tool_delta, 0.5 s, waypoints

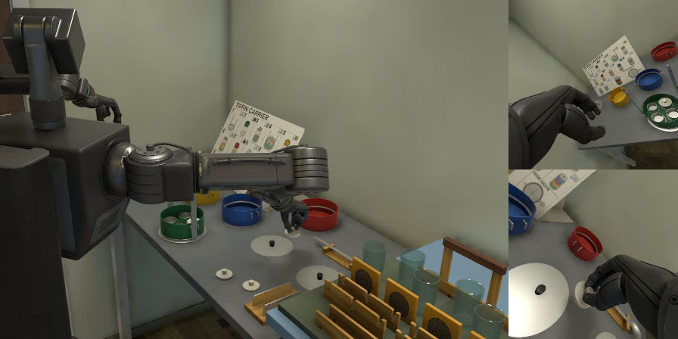R 121 739 1376, 8 99 8, 67 -11 74, 8, tips 12 28 104, 20 48 105, 5 49 105, -8 35 51, -18 33 47. L -391 480 1465, 11 98 17, -52 20 -83, 19, tips 13 -23 104, 20 -55 106, 6 -55 105, -8 -34 55, -18 -33 50. Base. Camera 820, 1 38 93, 100 -2 0

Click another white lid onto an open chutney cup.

R630349444500504471492t501504499i499497499m500498499r500500500l500500501 L500500500500500500501t500500500m500499500r500500499l500500499 B500500500
